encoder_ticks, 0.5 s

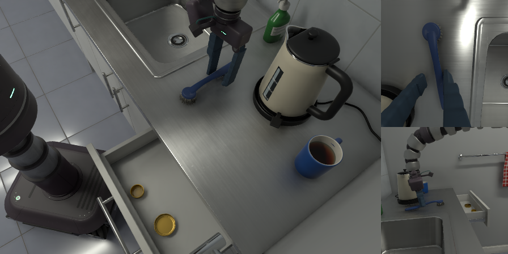R joints -13 29 -7 5 -2 27 -27, 653 249 29, -7 -9 -99, -81 58 1, 48. Torso joints 302. Camera 677 -307 648, -8 49 -87, 98 19 2
1895,2373,1969,2104,2030,2352,1741,48,302

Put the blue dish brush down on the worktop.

1905,2325,1963,2132,2066,2360,1728,71,302
